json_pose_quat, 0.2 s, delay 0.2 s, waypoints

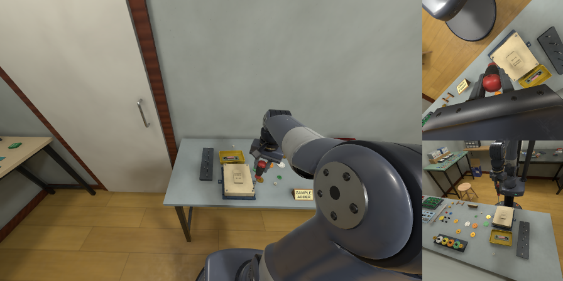R 403 -45 1048, 1 -1 -100, 46 89 0, 31. Base. Camera 26 155 1505, 77 1 -64, 2 -100 0
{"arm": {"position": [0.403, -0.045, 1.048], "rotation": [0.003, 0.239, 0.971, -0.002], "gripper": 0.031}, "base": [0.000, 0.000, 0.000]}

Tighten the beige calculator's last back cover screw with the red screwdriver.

{"arm": {"position": [0.403, -0.048, 1.048], "rotation": [0.003, 0.192, 0.981, -0.002], "gripper": 0.021}, "base": [0.000, 0.000, 0.001]}
